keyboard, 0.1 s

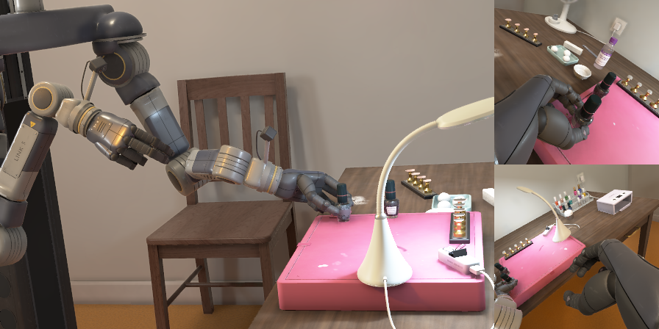R -189 284 1511, 74 61 28, 35 -1 -94, 30, tips 15 24 124, 23 69 126, 6 70 125, -10 40 66, -22 39 60. L 143 448 1603, 60 53 -59, -70 0 -71, 23, tips 15 -26 124, 24 -66 126, 6 -64 125, -10 -40 64, -21 -39 58. Camera 1226, -2 21 98, 99 10 0

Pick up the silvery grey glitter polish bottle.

R> d2 f1 w2 L> a6 r6 x16 index 0 2 -1 middle 0 2 0 ring 0 0 -2 little 0 -1 -2
